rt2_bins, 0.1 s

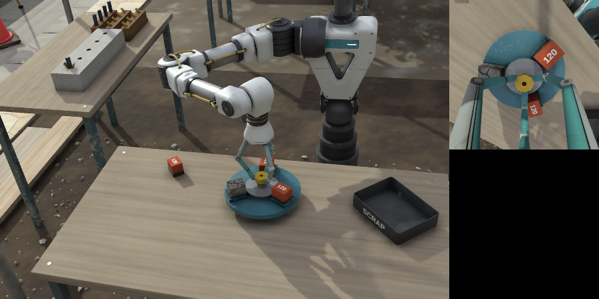R 501 -199 99, 0 0 -100, -19 98 0, 32, tips 0 -23 198, 19 12 199, -19 12 198. Base. Camera 1722 85 1125, -77 -25 -59, -24 97 -9

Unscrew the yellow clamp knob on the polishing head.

0 128 128 128 128 128 147 184 128 128 128 128 128 128 128 128 128 128 128 128
